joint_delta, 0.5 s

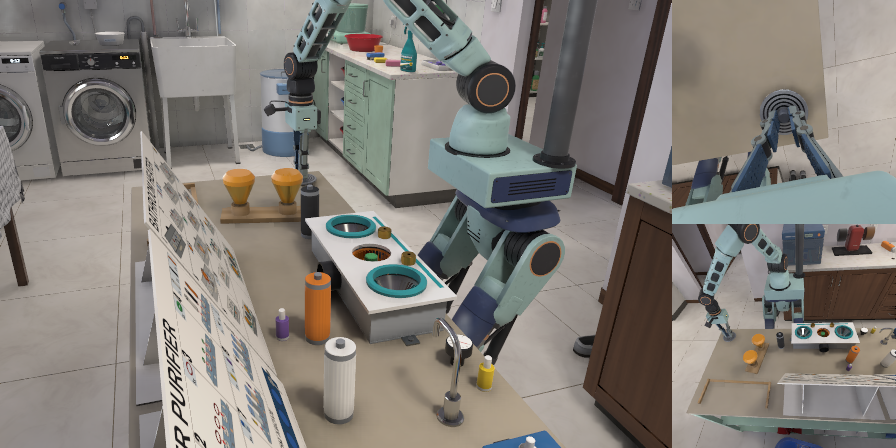R joints 14 42 -37 109 37 41 -76, 369 -321 854, 0 -1 -100, 5 -100 1, 18. Torso joints 353. Base. Camera 753 1117 1361, -29 -86 -41, -95 31 2

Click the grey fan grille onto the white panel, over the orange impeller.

R461447451497455556534491 B500500500
